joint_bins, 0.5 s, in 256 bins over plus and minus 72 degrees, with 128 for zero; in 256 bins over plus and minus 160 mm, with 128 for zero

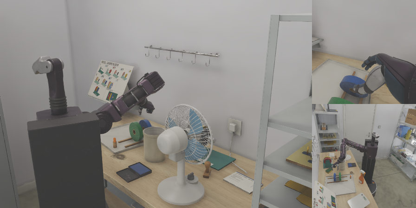R joints -10 118 -16 105 -126 46 -42, 464 -524 183, 50 5 -87, 14 -99 3, 51, tips 12 8 104, 20 71 105, 5 71 105, -9 34 55, -18 33 50. Torso joints 713. Base. Camera -1123 76 783, 88 -37 -31, -39 -92 -1

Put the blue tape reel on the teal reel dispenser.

124 123 125 122 128 120 118 162 128 128 128 128 128 128 128 128 128 128 128 128 128 128 128 128 128 128 128
